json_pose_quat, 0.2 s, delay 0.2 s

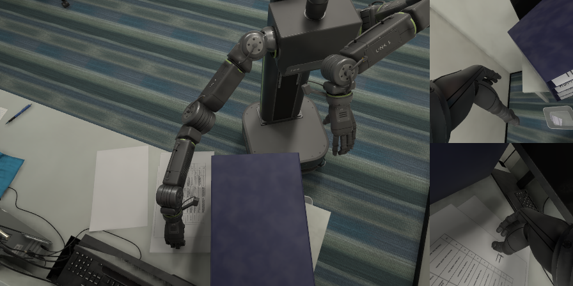R 600 -578 15, -3 0 -100, 99 -17 -3, 20, tips 13 23 104, 18 55 106, 3 55 105, -11 56 102, -23 57 92. L 474 -78 329, 0 0 -100, -100 0 0, 81, tips 13 10 103, 18 -89 104, 3 -90 105, -11 -90 102, -24 -88 86. Camera 853 -400 1181, -45 0 -89, 17 98 -9
{"right": {"position": [0.600, -0.578, 0.015], "rotation": [0.008, -0.765, -0.644, 0.010], "gripper": 0.020, "thumb": [0.013, 0.023, 0.104], "index": [0.018, 0.055, 0.106], "middle": [0.003, 0.055, 0.105], "ring": [-0.011, 0.056, 0.102], "little": [-0.023, 0.057, 0.092]}, "left": {"position": [0.474, -0.078, 0.329], "rotation": [0.000, 0.707, -0.707, -0.001], "gripper": 0.081, "thumb": [0.013, 0.010, 0.103], "index": [0.018, -0.089, 0.104], "middle": [0.003, -0.090, 0.105], "ring": [-0.011, -0.090, 0.102], "little": [-0.024, -0.088, 0.086]}}

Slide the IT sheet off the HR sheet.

{"right": {"position": [0.600, -0.578, 0.010], "rotation": [0.008, -0.763, -0.646, 0.009], "gripper": 0.021, "middle": [0.003, 0.056, 0.106]}}
